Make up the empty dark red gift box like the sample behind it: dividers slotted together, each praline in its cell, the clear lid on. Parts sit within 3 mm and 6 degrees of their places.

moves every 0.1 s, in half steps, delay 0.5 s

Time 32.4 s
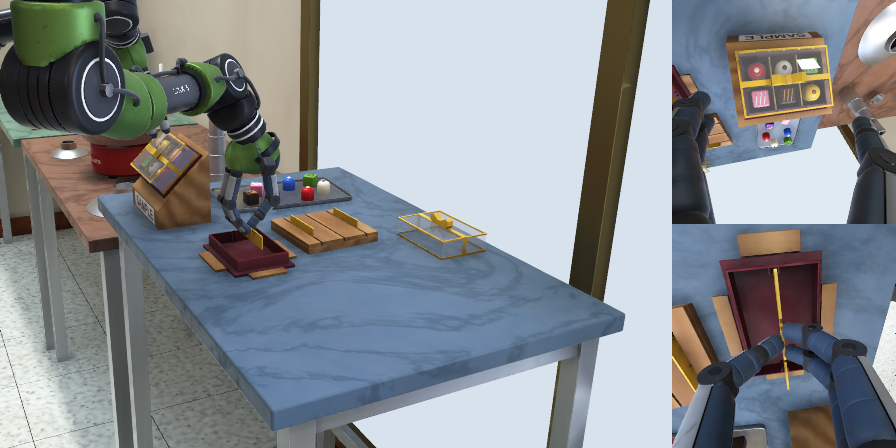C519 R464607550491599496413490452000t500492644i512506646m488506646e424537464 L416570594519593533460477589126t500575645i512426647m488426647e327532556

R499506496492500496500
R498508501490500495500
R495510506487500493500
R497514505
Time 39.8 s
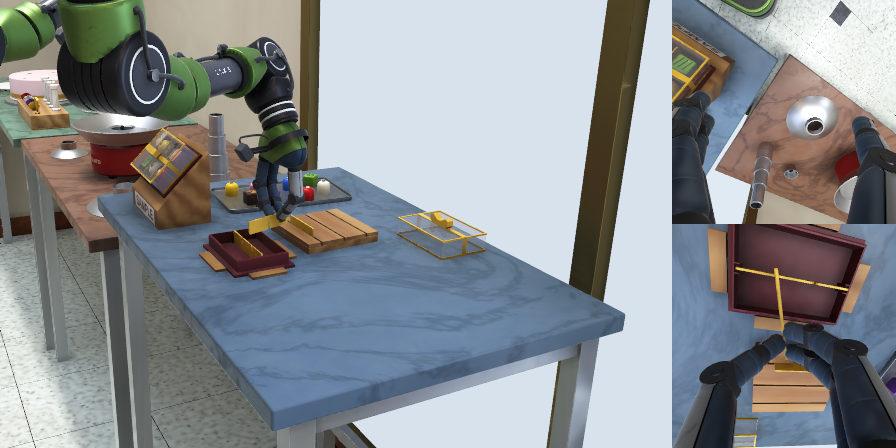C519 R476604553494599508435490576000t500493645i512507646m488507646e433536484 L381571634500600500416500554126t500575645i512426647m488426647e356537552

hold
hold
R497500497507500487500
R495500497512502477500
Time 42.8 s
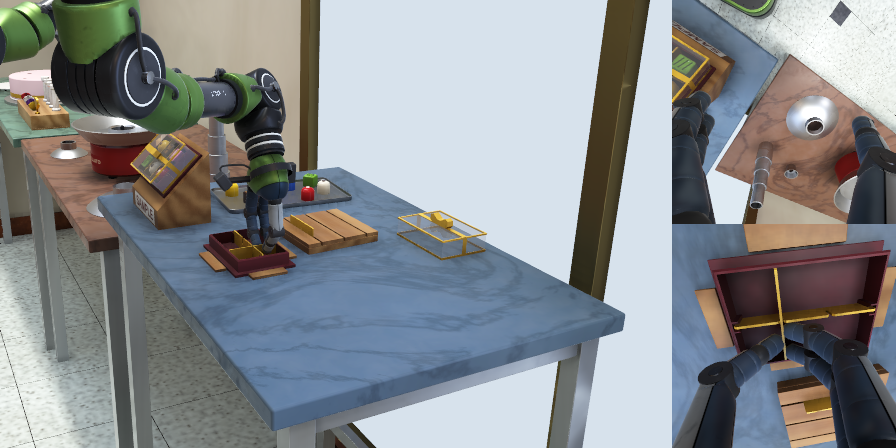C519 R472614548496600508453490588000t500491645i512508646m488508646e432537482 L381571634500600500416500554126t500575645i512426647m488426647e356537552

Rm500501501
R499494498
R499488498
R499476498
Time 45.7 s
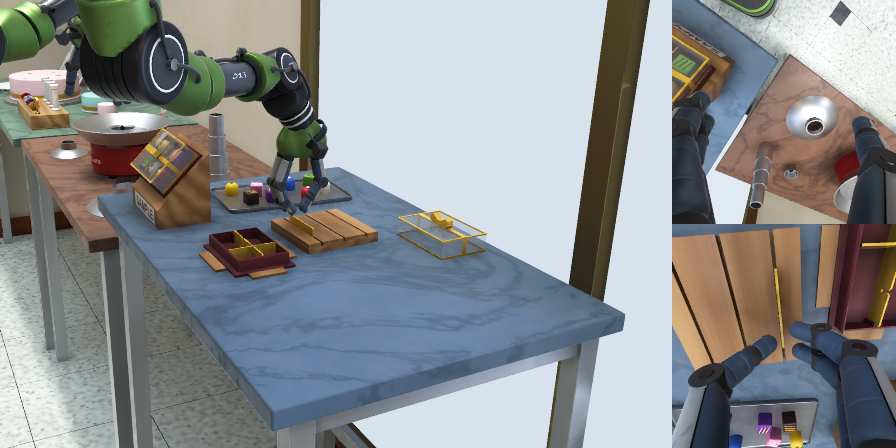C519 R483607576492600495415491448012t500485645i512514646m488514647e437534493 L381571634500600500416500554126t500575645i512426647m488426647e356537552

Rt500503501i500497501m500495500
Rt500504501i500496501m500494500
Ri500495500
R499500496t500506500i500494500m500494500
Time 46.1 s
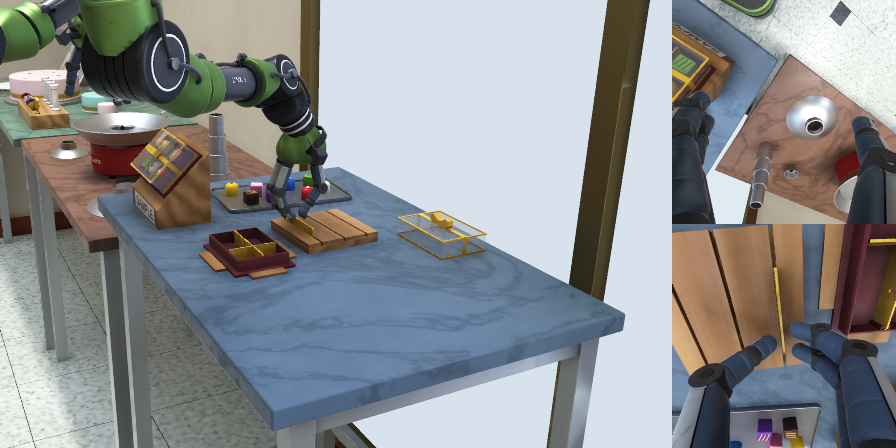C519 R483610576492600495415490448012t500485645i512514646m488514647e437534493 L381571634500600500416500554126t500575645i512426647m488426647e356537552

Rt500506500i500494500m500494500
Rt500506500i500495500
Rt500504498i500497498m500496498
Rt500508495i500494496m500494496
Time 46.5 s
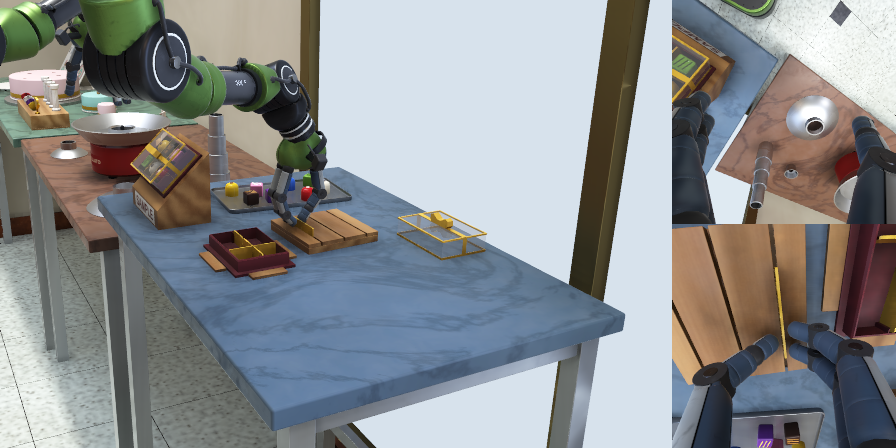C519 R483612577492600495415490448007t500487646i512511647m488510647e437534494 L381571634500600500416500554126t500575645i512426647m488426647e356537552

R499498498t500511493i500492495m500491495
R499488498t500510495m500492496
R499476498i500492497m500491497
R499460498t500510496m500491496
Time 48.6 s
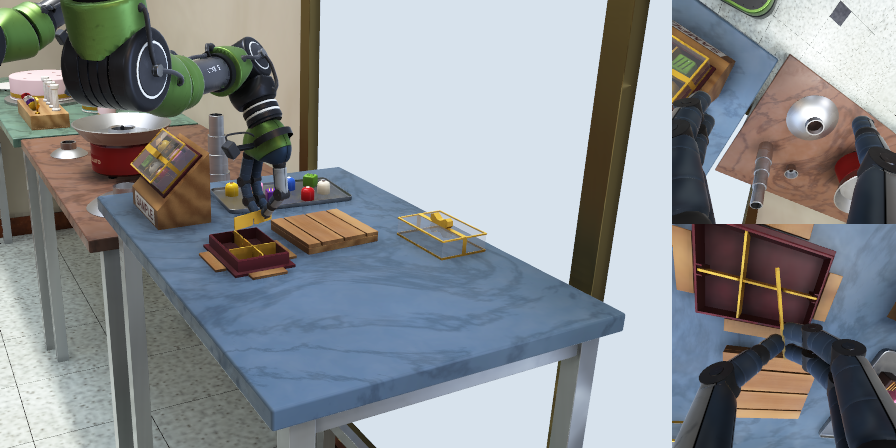C519 R469604560493599507431490571000t500492645i512507646m488506646e432536488 L381571634500600500416500554126t500575645i512426647m488426647e356537552

hold
hold
R497496499507496487500
R497492497512494477500
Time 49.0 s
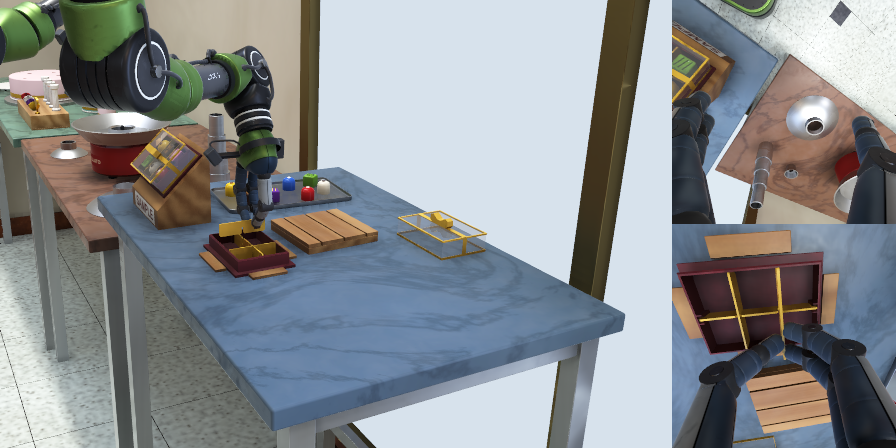C519 R467607557495600509452490587000t500492645i512507646m488506646e432536487 L381571634500600500416500554126t500575645i512426647m488426647e356537552

R497494497512494477500
R497498497
R499506498
R499510498
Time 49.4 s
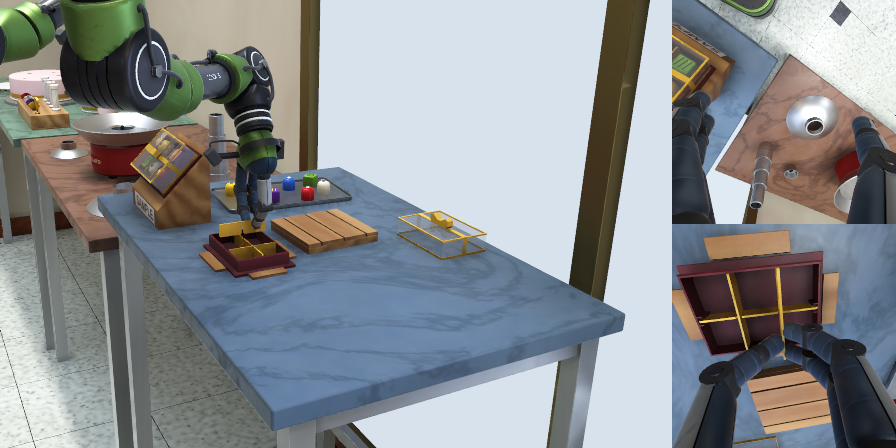C519 R467607557496600508452491587000t500492645i512507646m488506646e432536488 L381571634500600500416500554126t500575645i512426647m488426647e356537552

R497510497
R494506495501500502500
R494504495497500505500
R499506496495500510500
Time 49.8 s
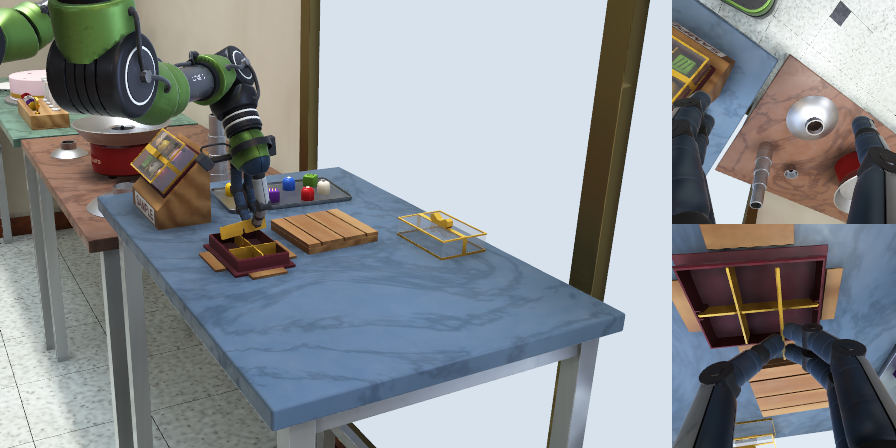C519 R466606557506599514449491585000t500492645i512507646m488506646e430537483 L381571634500600500416500554126t500575645i512426647m488426647e356537552

R504510501492500515500
R507514502491500518500
R507516502492500515500
R504518501
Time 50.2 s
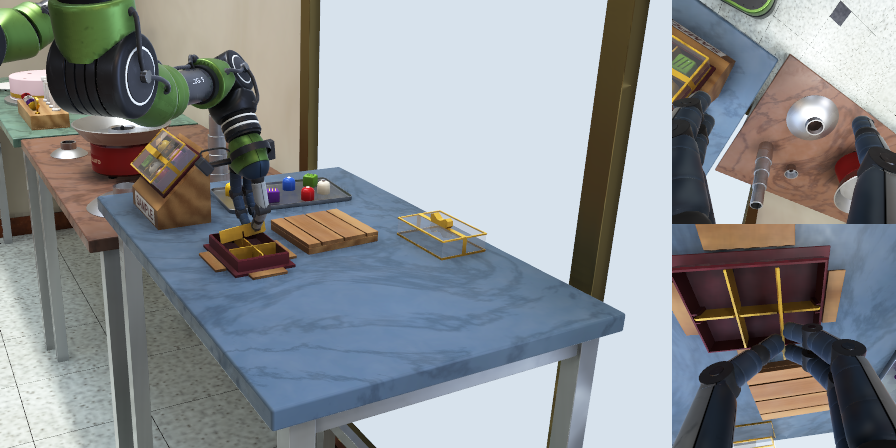C519 R466608557506599514449491585000t500492645i512507646m488506646e430537482 L381571634500600500416500554126t500575645i512426647m488426647e356537552

R500520500
R499518498
R499512498
hold
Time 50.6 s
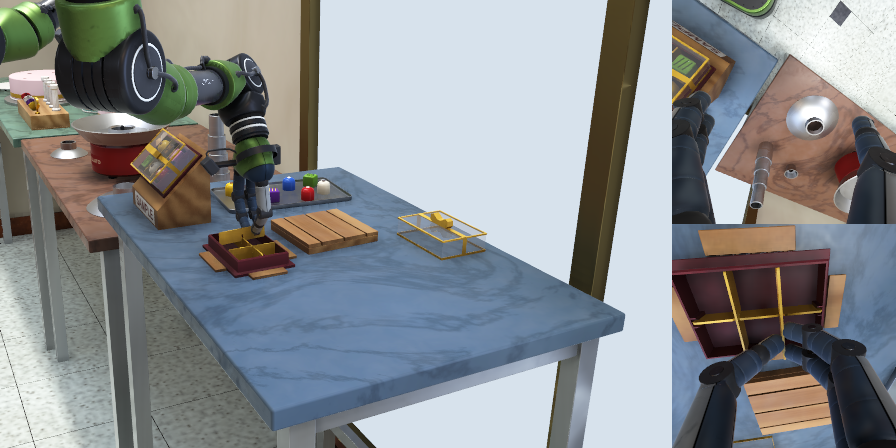C519 R467610557498600510449491586000t500492645i512507646m488506646e431536486 L381571634500600500416500554126t500575645i512426647m488426647e356537552

hold
hold
Rt500507497i500494497m500494497
Rt500502499i500498499m500498499
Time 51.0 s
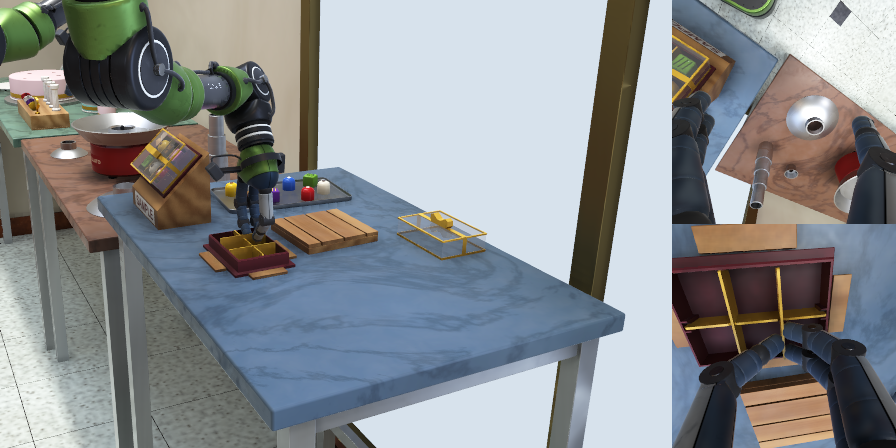C519 R467613557495600508450491586000t500492645i512507646m488506646e433535489 L381571634500600500416500554126t500575645i512426647m488426647e356537552

Rt500499500i500501500m500501500
Rt500498500i500502500m500502500
Rt500497500i500503500m500503500
Rt500496500i500504500m500504500
Rt500495500i500505500m500507500
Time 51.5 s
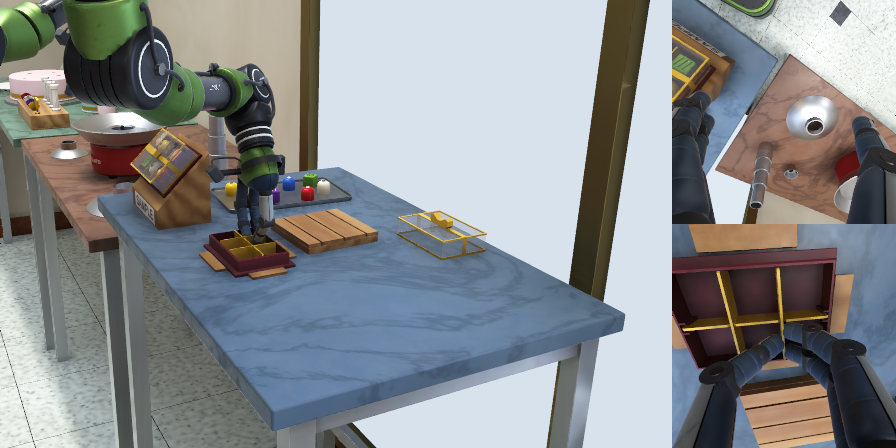C519 R467614557495600508450490586000t500492645i512507646m488506646e433535489 L381571634500600500416500554126t500575645i512426647m488426647e356537552

Rm500505500
Ri500503500
hold
R499496498m500501500
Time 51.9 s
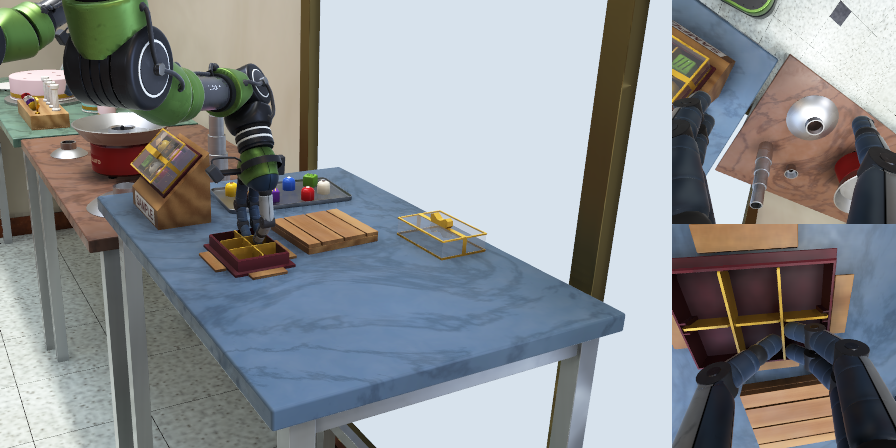C519 R467614557495600508450490586003t500489645i512509646m488508647e433535489 L381571634500600500416500554126t500575645i512426647m488426647e356537552

R499484498
R500466494
R508440470499494498500
R518418442497486499500
R530408407497478497500
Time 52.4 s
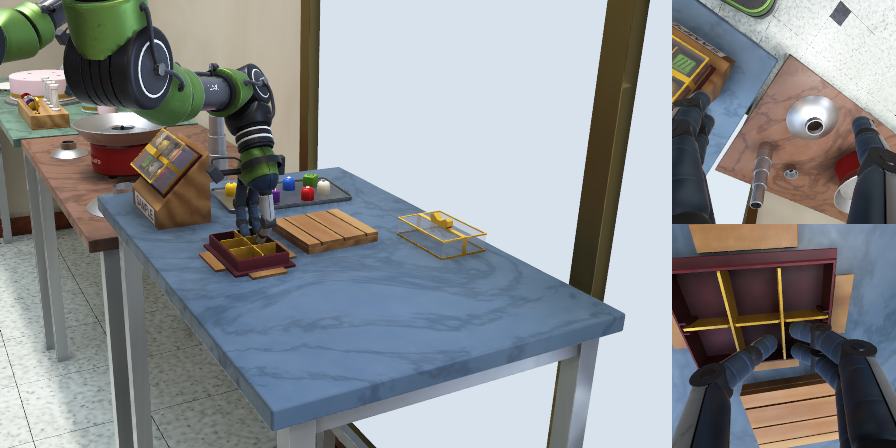C519 R467614557495600508450490586012t500485645i512514647m488514646e433535489 L381571634500600500416500554126t500575645i512426647m488426647e356537552

R536408382495472497500
R541412364494468495500
R544414359494468495500
R545416356494466494500
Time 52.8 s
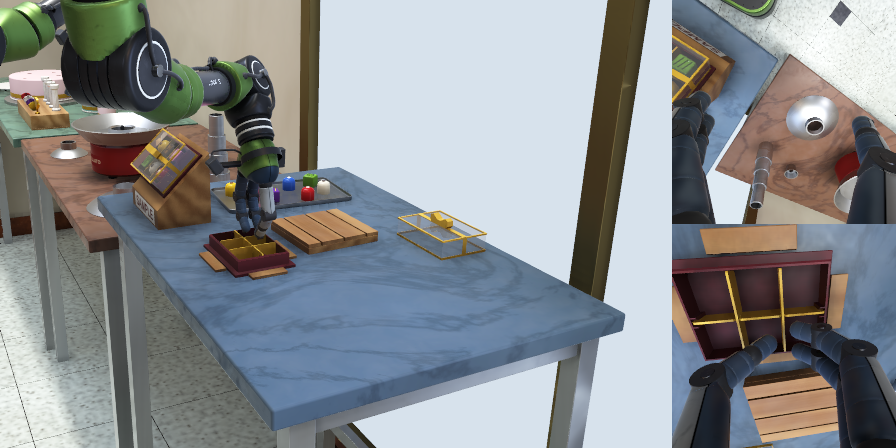C519 R467609556495600508449491585013t500485645i512514647m488514647e432536487 L381571634500600500416500554126t500575645i512426647m488426647e356537552

R544418359494466494500
R542420361494468494500
R539426370494470494500
R531438392496474493500
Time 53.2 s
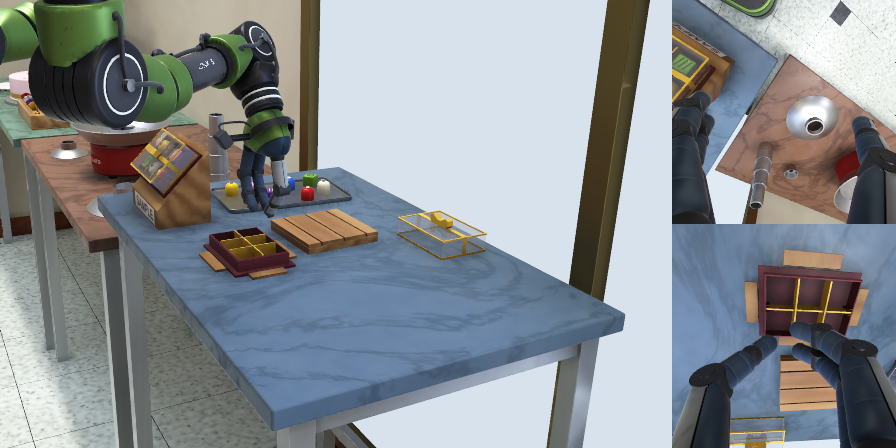C519 R473594539496600506437493577013t500485645i512514647m488514647e427538472 L381571634500600500416500554126t500575645i512426647m488426647e356537552

R523454419496480495500
R514472450
hold
hold
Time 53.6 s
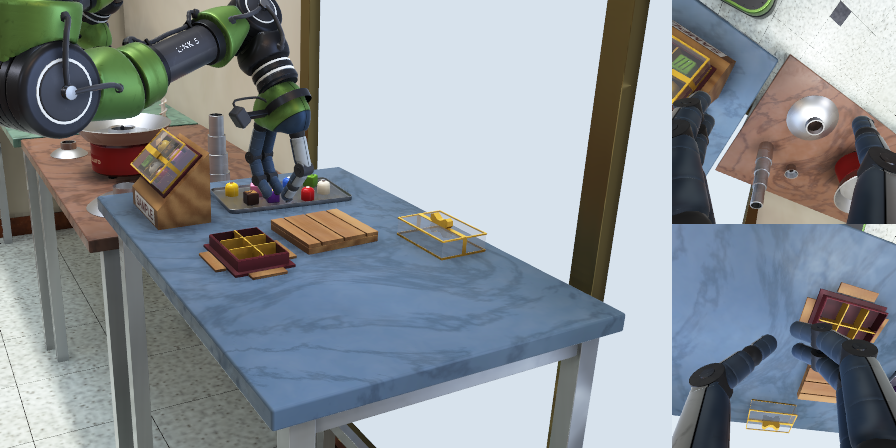C519 R480580516497600503423496564013t500485645i512514647m488514647e417536458 L381571634500600500416500554126t500575645i512426647m488426647e356537552

hold
hold
hold
B503501498
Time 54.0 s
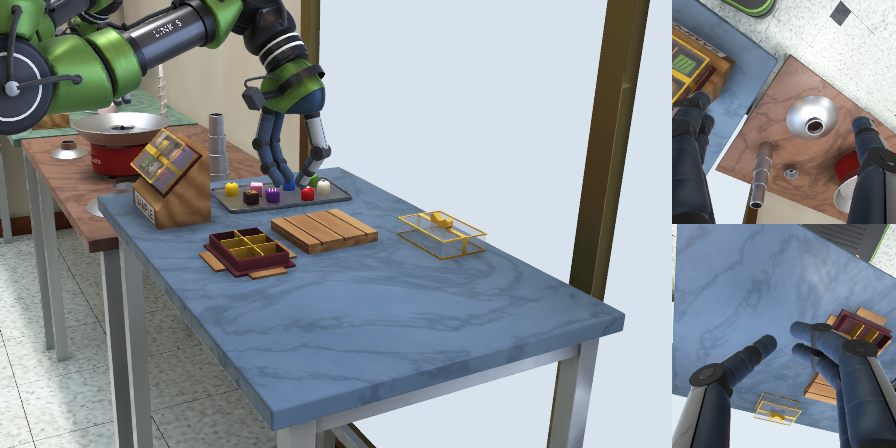C519 R485572501500600501416499554013t500485645i512514647m488514647e408534453 L381571634500600500416500554126t500575645i512426647m488426647e356537552

B512503493
B526506485
B538509478
B547511473
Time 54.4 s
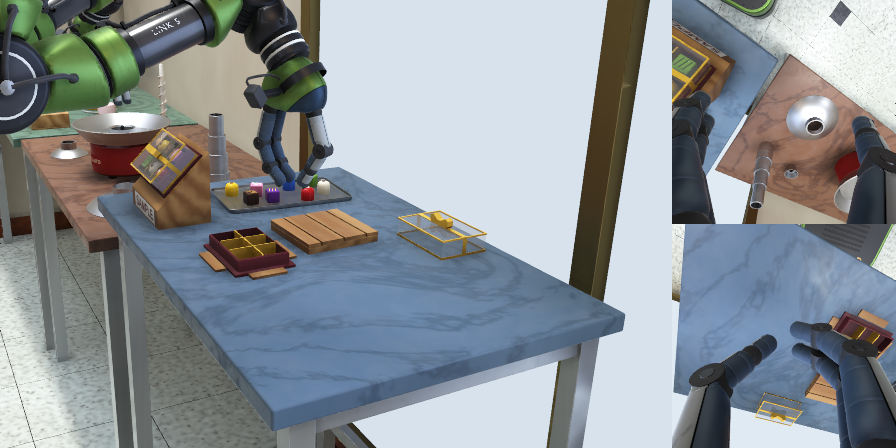C519 R485571500500600500416500554013t500485645i512514647m488514647e408534453 L381571634500600500416500554126t500575645i512426647m488426647e356537552

B551512471
B552512471
B547511473
B539509477
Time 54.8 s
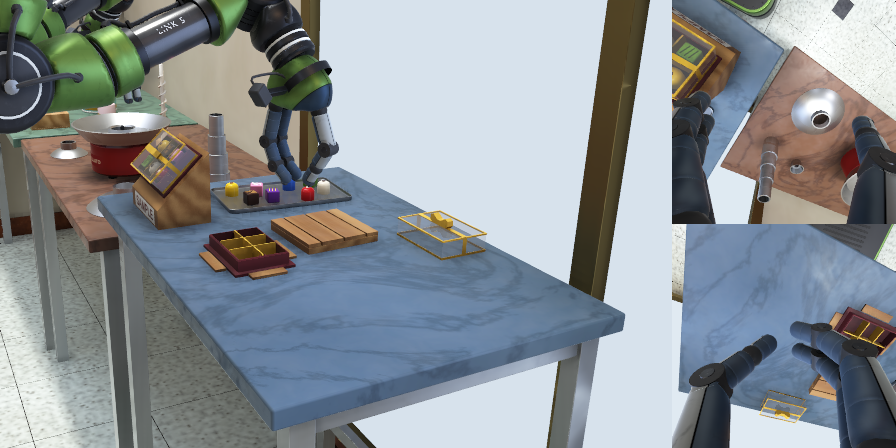C519 R489571501501600501417500556013t500485645i512514647m488514647e410534457 L388570638501600501417500556126t500575645i512426647m488426647e360537556

B528507483
B515504490
hold
hold
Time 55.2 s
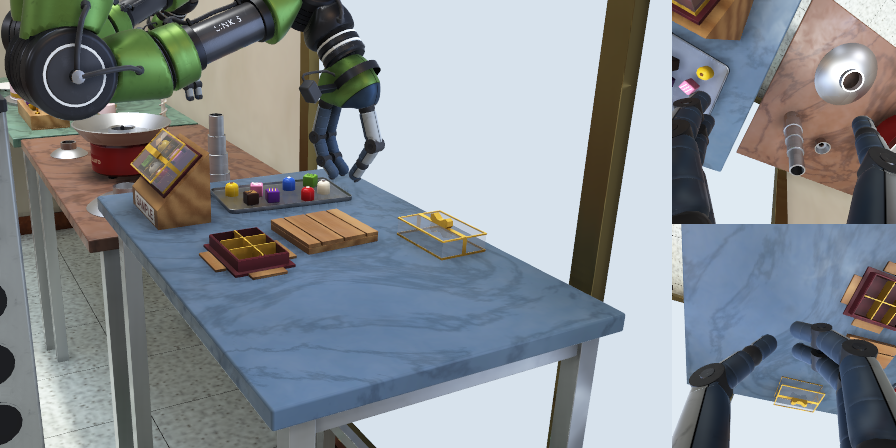C519 R505571511500600500423500563013t500485645i512514647m488514647e420534471 L417571656500600500422500563126t500575645i512426647m488426647e379537575

hold
hold
hold
hold
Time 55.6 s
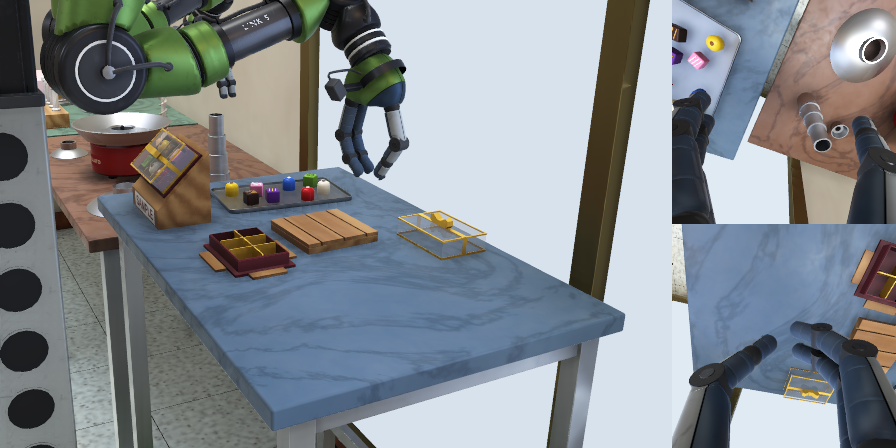C519 R512571513500600500425500567013t500485645i512514647m488514647e426534479 L430571663500600500425500566126t500575645i512426647m488426647e391537584

hold
hold
hold
hold
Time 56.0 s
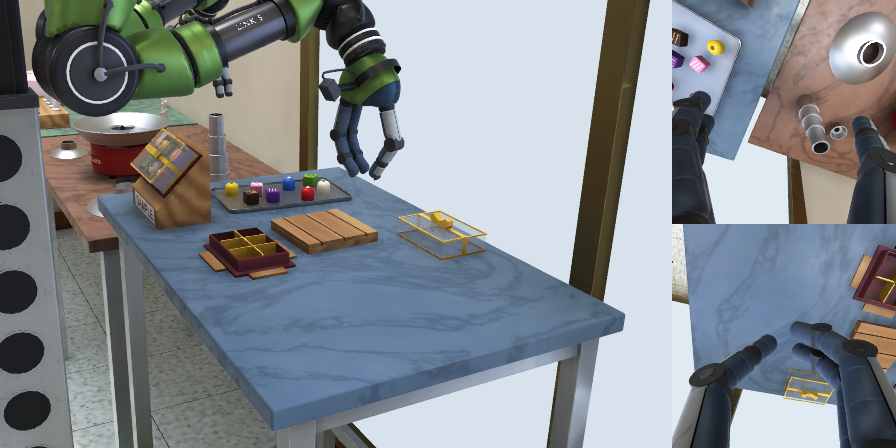C519 R510571512500600500425500567013t500485645i512514647m488514647e427534479 L429571661500600500425500566126t500575645i512426647m488426647e391537584

hold
hold
hold
hold
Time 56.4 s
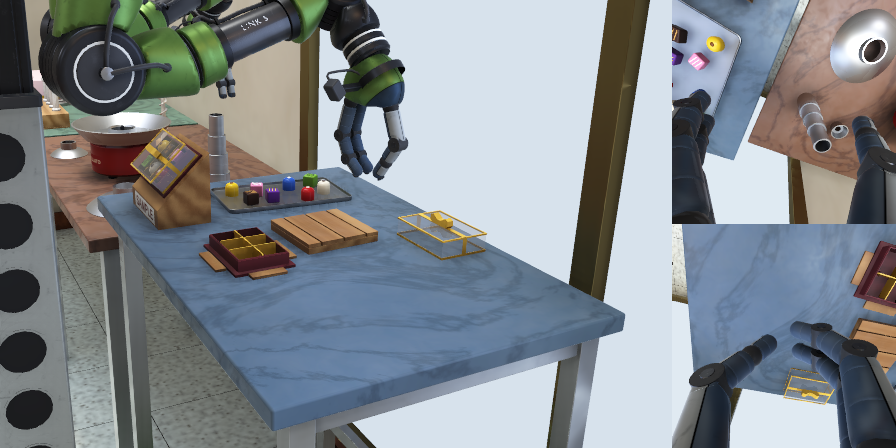C519 R511571513500600500425500567013t500485645i512514647m488514647e427534479 L430571662500600500425500566126t500575645i512426647m488426647e392537585

hold
hold
hold
hold
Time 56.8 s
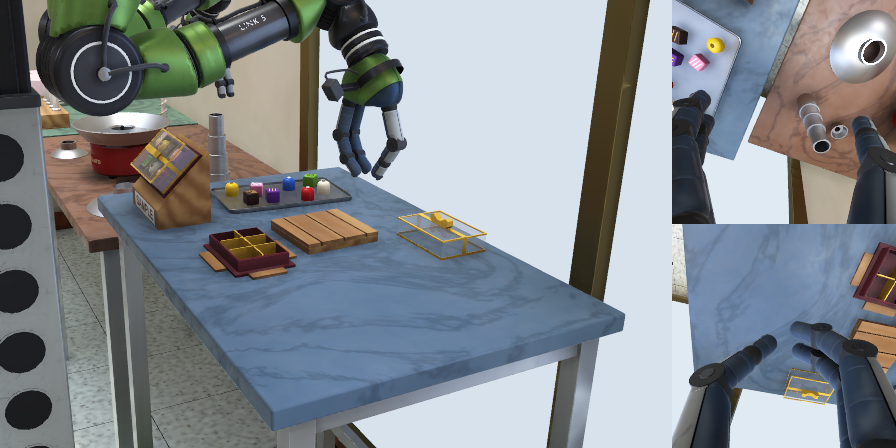C519 R511571513500600500425500567013t500485645i512514647m488514647e427534479 L430571662500600500425500566126t500575645i512426647m488426647e391537585

hold
hold
hold
hold
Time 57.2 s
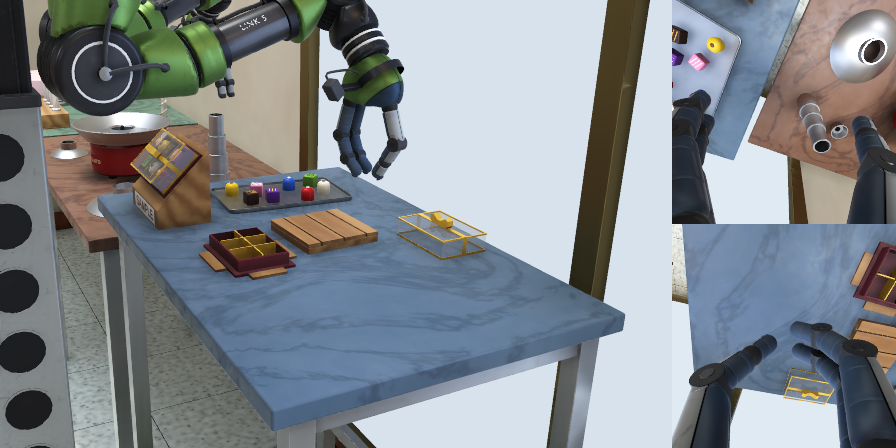C519 R511571513500600500425500567013t500485645i512514647m488514647e427534479 L430571662500600500425500566126t500575645i512426647m488426647e391537585

L502490493500508500500t500492500i500509500m500509500
L507484483500518500500t500488500i500512500m500512500
L518490469500534500500t500488500i500511500m500511500
L524506457500550500500t500489499i500511499m500511499
L531524446500564500500t500489500i500511500m500511500
L534536441500570500500t500489500i500511500m500511500
L538546440502572499500t500488500i500512500m500512500
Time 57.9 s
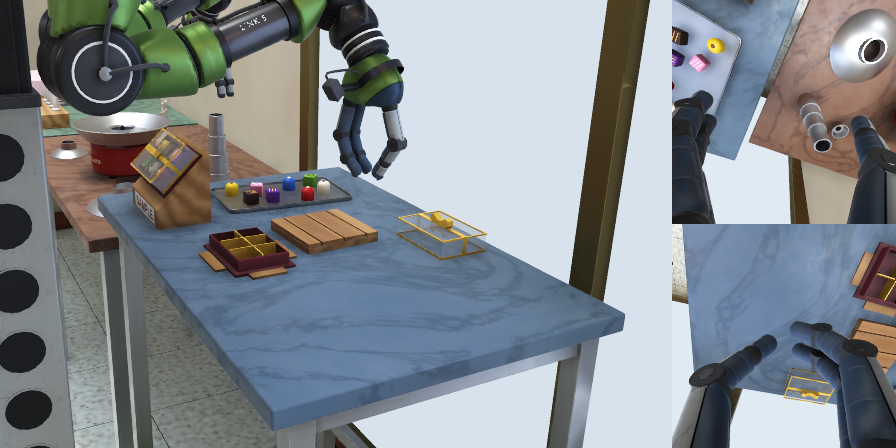C519 R511571513500600500425500567013t500485645i512514647m488514647e427534479 L430570661500600500427500568123t500571646i512431647m488431647e391537584

L538550440502572499500t500488498i500512497m500512497
L538554440501574497500t500489493i500512493m500512493
L538556440499574498500t500488487i500513487m500513487
L537558438499574498500t500488486i500512487m500512487
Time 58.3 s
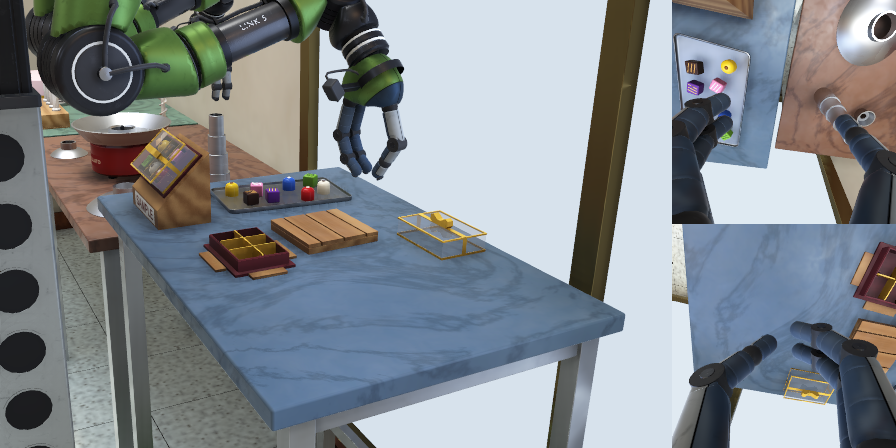C519 R511571513500600500425500567013t500485645i512514647m488514647e427534479 L434572655499600500449500586094t500557646i512445647m488445647e386537580

L537558438499574498500t500488490i500510491m500510491
L537556438499574498500t500489495i500510495m500510495
L538556440499574498500t500490498i500509498m500509498
L538558440499574498500t500494499i500506499m500506499
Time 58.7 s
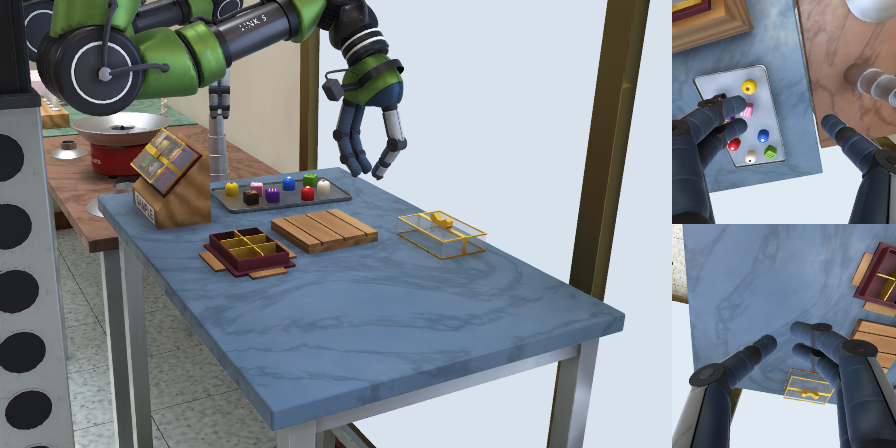C519 R511571513500600500425500567013t500485645i512514647m488514647e427534479 L441580645499600501490499599065t500542642i512460642m488460642e377534575

L538560440499572498500t500495500i500505500m500505500
L536562441501572497500t500496498i500503499m500503499
L535562443501568497500t500498500i500502500m500502500
L531560451499560498500t500497499i500502499m500502499
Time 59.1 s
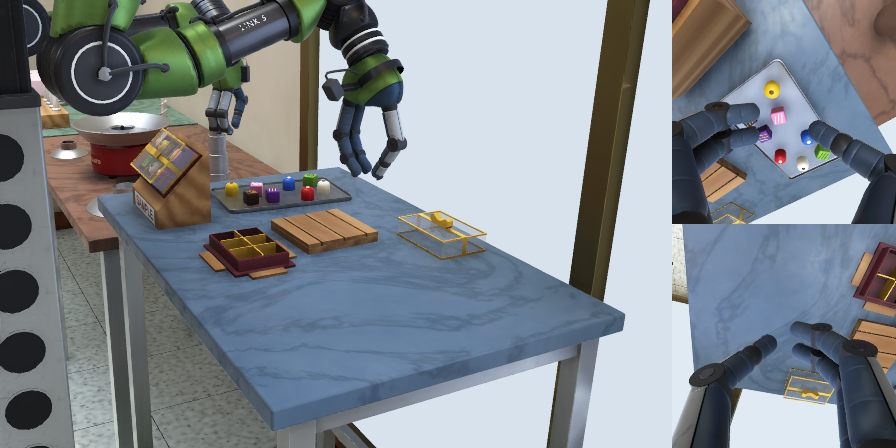C519 R511571513500600500425500567013t500485645i512514647m488514647e427534479 L448590634500600501533499594037t500528630i512473631m488473631e369532573

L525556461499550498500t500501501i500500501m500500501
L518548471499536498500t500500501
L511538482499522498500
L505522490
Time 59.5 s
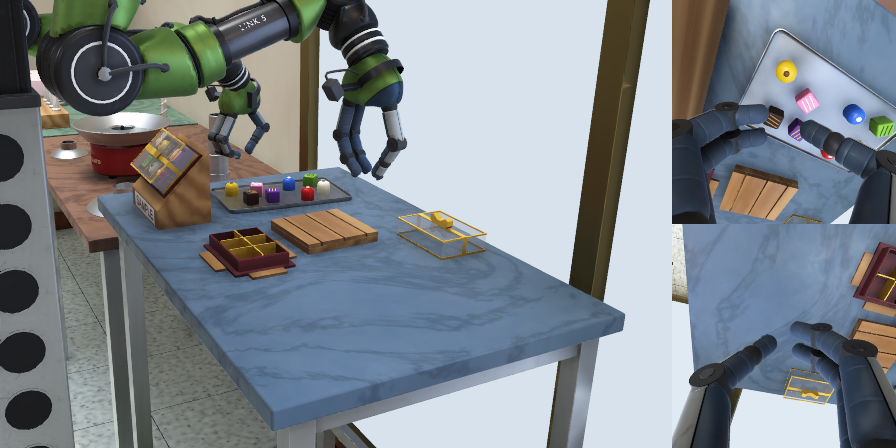C519 R511571513500600500425500567013t500485645i512514647m488514647e427534479 L454600624500600502569499573025t500521629i512479630m488479630e365531575

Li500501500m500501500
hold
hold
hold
